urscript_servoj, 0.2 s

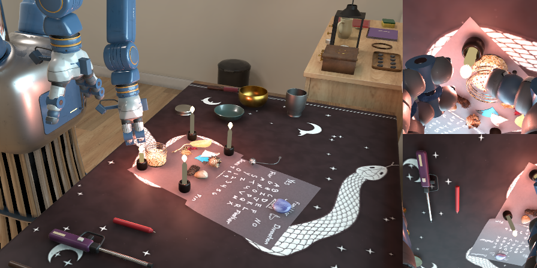R joints 12 26 3 109 -30 46 -78, 445 -271 274, 0 0 -100, 0 100 0, 115, tips 0 -72 116, 15 70 117, -15 70 117. L joints -20 67 4 99 -68 21 24, 473 -74 95, 20 -12 -97, -48 85 -21, 24, tips 0 24 108, 15 -23 109, -15 -23 109. Torso joints 233. Camera 987 -933 640, -31 82 -48, 93 36 2
servoj([0.2059, 0.4460, 0.0541, 1.9048, -0.5230, 0.8060, -1.3592]) # right
rq_move(0) # right
set_thumb([0.000, -0.072, 0.116]) # right
set_index([0.015, 0.070, 0.117]) # right
set_middle([-0.015, 0.070, 0.117]) # right
servoj([-0.3420, 1.1639, 0.0710, 1.7196, -1.1833, 0.3723, 0.4259]) # left
rq_move(202) # left
set_thumb([0.000, 0.024, 0.108]) # left
set_index([0.015, -0.023, 0.109]) # left
set_middle([-0.015, -0.023, 0.109]) # left
set_torso([0.233])

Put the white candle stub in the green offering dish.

servoj([0.2065, 0.4469, 0.0543, 1.9027, -0.5223, 0.8073, -1.3604]) # right
servoj([-0.3444, 1.2009, 0.0605, 1.6882, -1.2075, 0.3658, 0.4459]) # left
rq_move(201) # left
set_thumb([0.000, 0.024, 0.107]) # left
